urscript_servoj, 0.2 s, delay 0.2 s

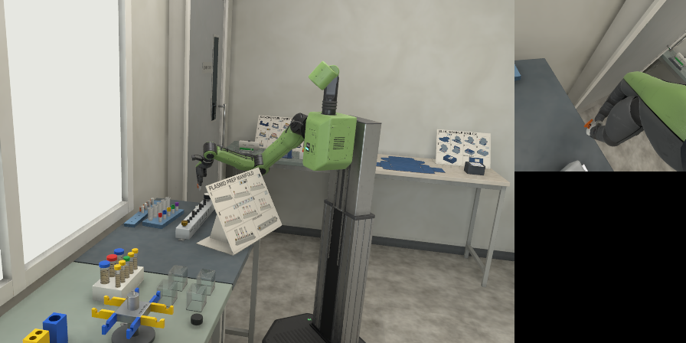R joints 19 39 93 -110 82, 470 -498 129, 2 0 -100, -6 -100 0, 0, tips 15 36 124, 16 58 125, 7 45 63, -10 43 55. Torso joints 786. Base. Camera 1175 1690 803, -41 -88 -25, -91 41 6
servoj([0.3359, 0.6810, 1.6269, -1.9114, 1.4259])
rq_move(254)
set_thumb([0.015, 0.036, 0.124])
set_index([0.016, 0.058, 0.125])
set_middle([0.007, 0.045, 0.063])
set_ring([-0.010, 0.043, 0.055])
set_torso([0.786])
set_base([0.000, 0.000, 0.0000])

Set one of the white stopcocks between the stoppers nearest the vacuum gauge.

servoj([0.2878, 0.6260, 1.7925, -1.8767, 1.2459])
rq_move(255)
set_thumb([0.016, 0.049, 0.120])
set_index([0.018, 0.047, 0.121])
set_base([0.000, 0.000, 0.0007])
